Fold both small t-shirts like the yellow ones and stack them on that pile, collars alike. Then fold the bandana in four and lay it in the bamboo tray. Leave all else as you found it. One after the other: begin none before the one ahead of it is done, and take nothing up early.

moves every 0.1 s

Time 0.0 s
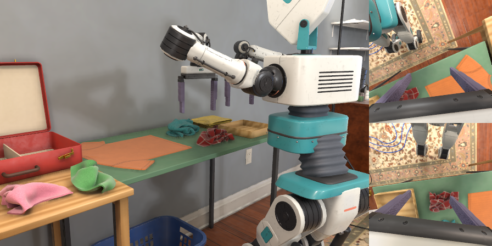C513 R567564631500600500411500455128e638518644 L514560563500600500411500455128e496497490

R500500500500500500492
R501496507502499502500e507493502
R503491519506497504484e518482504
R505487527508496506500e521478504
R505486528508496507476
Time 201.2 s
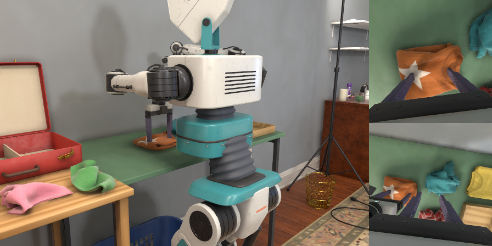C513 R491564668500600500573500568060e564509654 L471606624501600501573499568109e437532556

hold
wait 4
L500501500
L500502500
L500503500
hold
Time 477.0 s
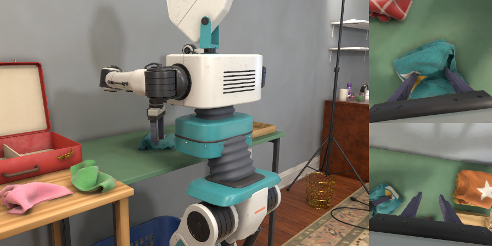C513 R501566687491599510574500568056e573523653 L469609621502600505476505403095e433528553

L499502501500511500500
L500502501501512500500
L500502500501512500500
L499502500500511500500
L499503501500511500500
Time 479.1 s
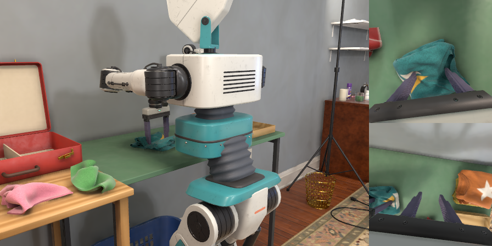C513 R501566687491599510574500568056e572523653 L469609621504600503427505432095e432528552

R482500486500498500500 L500480500502499501500
R482500486499498499500 L500479499502498501500
R482501486499498499500 L500481499
R481500485500498499500 L500483499501498501497
R482500484500498499500 L500485497502498501500
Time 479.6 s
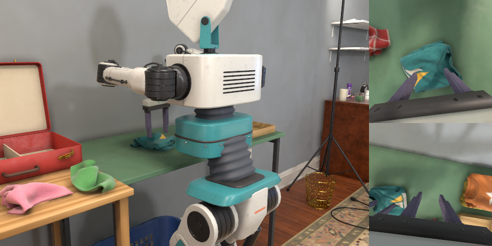C513 R490566678492599509571499571056e564522652 L469597620501600507429506430089e431522551

R482501483500498499500 L500486495503497501495
R481502482500497499500 L500487492503497501500
R480502482501497498500 L500487489503498501496
R480502482501497498500 L500488486503497501500
R479502481500497498500 L501488485503497501495
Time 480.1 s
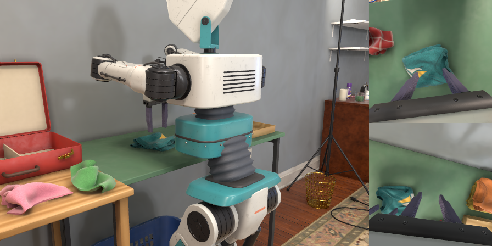C513 R479567668495599510567496574056e554522651 L469590615498599513433509427080e426517546

R480502481500498498500 L501490484502497501500
R480503481500498499500 L500492484502497501495
R479503481501497499500 L500494485503498501500
R480504481501497498500 L501495487503498501500
R480504481500498498500 L501497488502498501500
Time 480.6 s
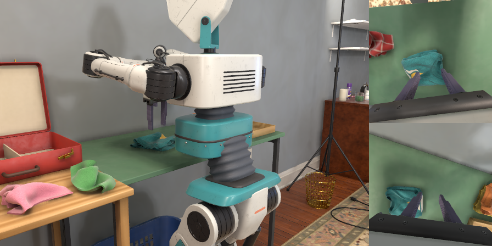C513 R468569658498599510563493577056e542521647 L469586607496598519436512424070e421513539

R481504481500498499500 L501498489501498501496
R481505480500498499500 L501499489
R481506480 L501499490501499500500
R481506479500499499500 L500499490501499500500
R482507479501498499500 L500499490501499501496
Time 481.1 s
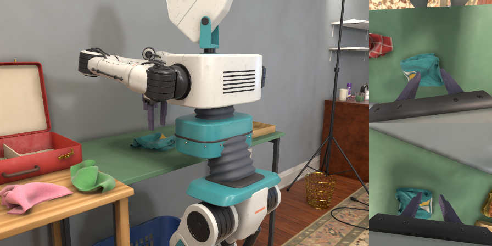C513 R458571648500599510561492579056e530521642 L470585602494598521438513423066e419512536

R483508479501498499500 L501499490501498501500
R483508478500498499500 L501500491501498501500
R483508477 L501500491502499500500
R483509477500499499500 L501500491502499500496
R483510477500498499500 L501499492501499501500
